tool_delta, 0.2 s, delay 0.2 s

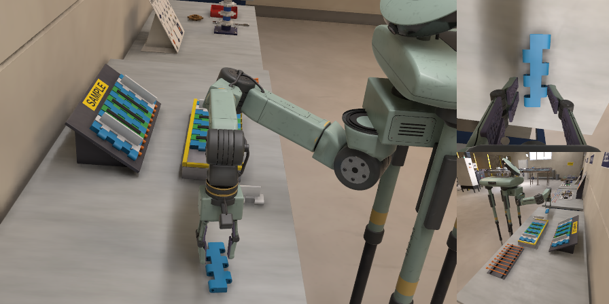R 28 707 891, 0 100 0, 99 0 15, 48. Base. Camera 769, 3 47 88, 100 -7 0

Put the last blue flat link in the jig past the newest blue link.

R502499516500500500500 B500500500
